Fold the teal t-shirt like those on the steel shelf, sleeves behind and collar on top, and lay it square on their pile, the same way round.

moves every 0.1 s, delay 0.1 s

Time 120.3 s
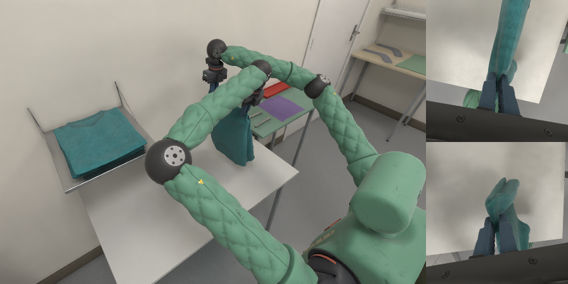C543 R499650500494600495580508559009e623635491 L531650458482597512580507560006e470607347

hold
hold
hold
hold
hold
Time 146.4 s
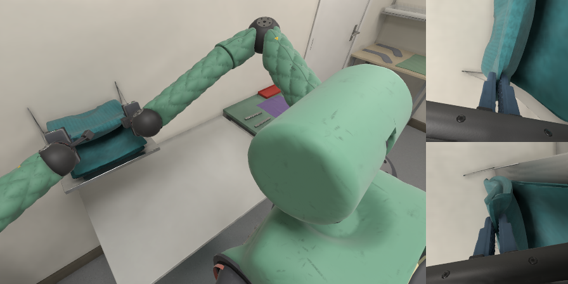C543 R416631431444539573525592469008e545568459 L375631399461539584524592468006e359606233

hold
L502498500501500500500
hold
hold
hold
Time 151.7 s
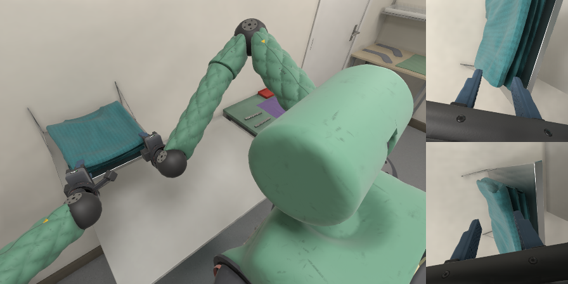C543 R435642407442529576518596477056e533568455 L394642375459529587518596477055e364615214

R510475488495500496506 L509476489495500496506
R510471489495500496500e512484499 L506482494496500497500
R508475492496500497500e511485499 L503491498
R504488497
hold
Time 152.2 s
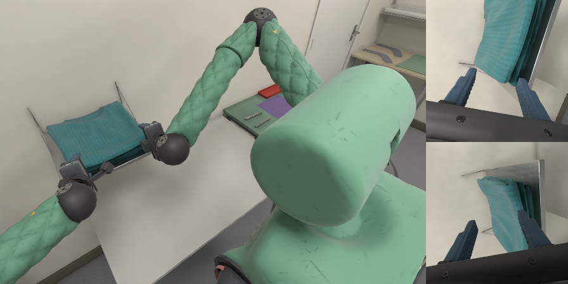C543 R439630402444539573524592469062e539560454 L396634371460536584523593471062e365610211

hold
hold
R503494500496500497540 L501492500497499498540
R503489501493500495500 L499484500494499496500
R503483503492500494500 L497477501492499495500
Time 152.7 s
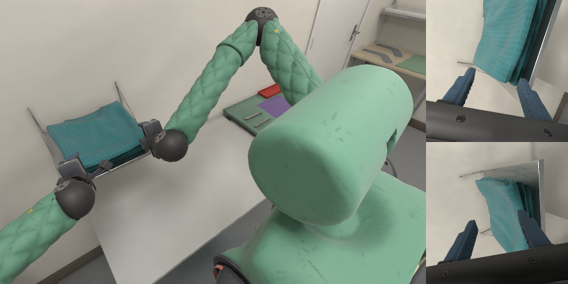C543 R438629402445544571527590465070e541559455 L395633372461540583525591468076e365609212

R504481504492500494517 L495474502491498495511
R503477505492500494500 L492469503491498496500
R503476506492500494492 L491466503492498496492
R503475505492500494500e518492502 L490464503492498495500
R504474505492500494496e517492501 L490463504492498495496e497479516
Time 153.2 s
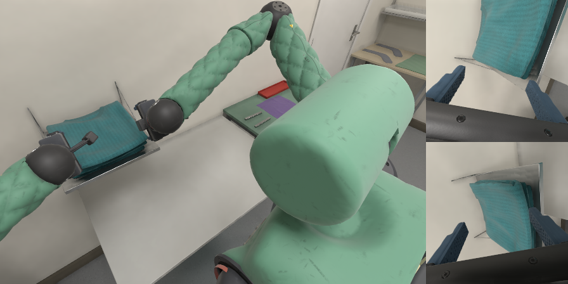C543 R440617405452561563537579452094e554554456 L390616373463557573535582454094e364599217

R505476504492499494500e515496502 L490465504492498495500
R505478504492500494503 L491466504492498495504
R506479505 L490467506491498495500
R505479506498500499507 L489467507491498496504
R506480506 L488466507491498496500
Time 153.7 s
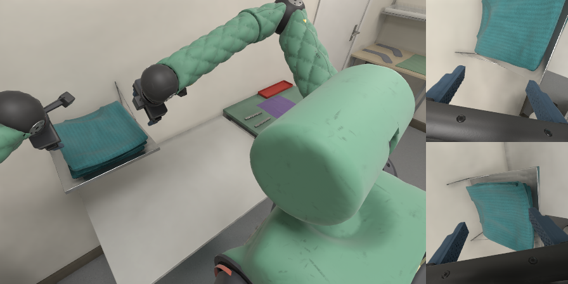C543 R441606407457571556543570444097e561551457 L384600376466570563543571445096e363590224

R507479506500500500503 L487465507491498496504
R508479505 L487464508491498496500e498479527
R508479506501500500503 L486464509490499496503e499477530
R507480506 L487465509490499496500e500478531
R507482506500500501504 L487469509491498496503
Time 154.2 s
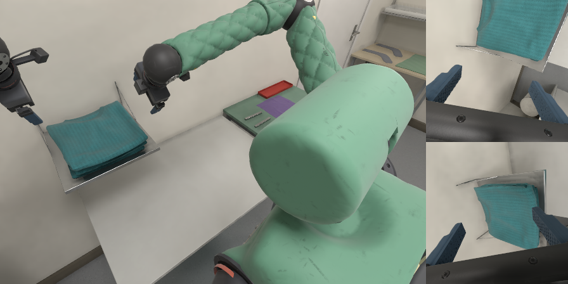C543 R444596411457571556544571444103e567548456 L376582380470582549549557434103e362579237

R507484505e507498500 L489472508491498496500
R506487504500500500503 L491475507491498496504
R505489503 L493480504491498496500
R504492502 L495486502491498496500
R503495501 L498491501
